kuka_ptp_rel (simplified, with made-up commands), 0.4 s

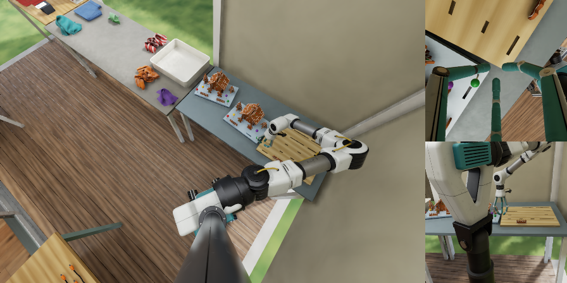R joints 63 103 -100 104 -94 53 65, 252 -546 85, 0 0 -100, -47 88 0, 24, tips 0 -18 199, 16 9 200, -16 9 199. Torso joints 524. Base. Camera 24 -36 1185, 33 -14 -93, -40 -92 -1

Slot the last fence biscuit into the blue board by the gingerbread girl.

PTP_REL {A1 -1.48, A2 9.68, A3 -6.04, A4 0.39, A5 4.29, A6 -6.64, A7 -12.63}
GRIP(24.1)
